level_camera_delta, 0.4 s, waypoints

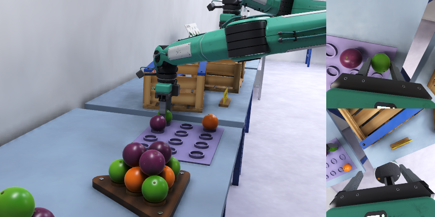R 258 149 1486, 0 100 0, 49 0 87, 110. L 23 377 1273, 1 100 0, 26 -1 96, 54. Camera 415, 1 27 96, 100 -4 0

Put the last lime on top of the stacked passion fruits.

R500500500500500500500 L500439497500500500497
